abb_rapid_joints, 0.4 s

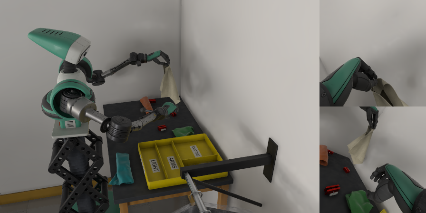R joints 76 48 -95 101 32 -5 46, 545 -12 180, 35 45 -82, 52 63 58, 36, tips 15 21 124, 21 72 126, 4 72 125, -13 73 122, -28 75 109. L joints 28 51 -11 119 21 -43 37, 593 265 400, 79 -9 -61, -61 7 -79, 0, tips 13 -36 125, 20 -50 125, 4 -51 125, -12 -47 122, -27 -49 109. Torso joints 346. Base. Camera 205 -1562 1069, 16 87 -47, 98 -19 -3
T_ROB_R: MoveAbsJ [76.0,48.1,-94.7,101.0,31.9,-5.2,45.9], vmax, fine, tool0;
T_ROB_R: g_MoveTo 35.9;
T_ROB_R: Set_thumb [15.1,21.5,124.4];
T_ROB_R: Set_index [21.2,72.3,125.6];
T_ROB_R: Set_middle [3.6,72.5,125.2];
T_ROB_R: Set_ring [-12.9,73.1,121.9];
T_ROB_R: Set_little [-27.6,74.6,109.2];
T_ROB_L: MoveAbsJ [28.2,51.0,-11.2,119.1,20.6,-42.7,36.6], vmax, fine, tool0;
T_ROB_L: g_MoveTo 0.0;
T_ROB_L: Set_thumb [13.3,-36.4,124.8];
T_ROB_L: Set_index [19.6,-50.2,125.3];
T_ROB_L: Set_middle [3.5,-50.7,125.5];
T_ROB_L: Set_ring [-12.3,-47.1,121.7];
T_ROB_L: Set_little [-27.5,-49.2,109.4];
Set_torso [345.6];
Set_base [0.0,0.0,0.0];

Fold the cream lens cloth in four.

T_ROB_R: MoveAbsJ [74.9,49.2,-93.3,102.8,31.1,-6.2,45.7], vmax, fine, tool0;
T_ROB_R: g_MoveTo 36.1;
T_ROB_R: Set_thumb [15.2,21.3,124.5];
T_ROB_R: Set_index [21.2,72.8,125.6];
T_ROB_R: Set_middle [3.6,72.5,125.1];
T_ROB_R: Set_ring [-12.8,73.1,121.9];
T_ROB_R: Set_little [-27.6,74.7,109.2];
T_ROB_L: MoveAbsJ [27.0,51.6,-10.1,120.8,20.4,-43.2,37.2], vmax, fine, tool0;
T_ROB_L: Set_thumb [16.5,-57.4,117.1];
T_ROB_L: Set_index [19.5,-38.7,120.4];
T_ROB_L: Set_middle [4.6,-46.0,123.0];
T_ROB_L: Set_ring [-12.2,-47.5,121.9];
T_ROB_L: Set_little [-27.4,-49.7,109.4];
Set_base [-41.4,-6.9,0.0];
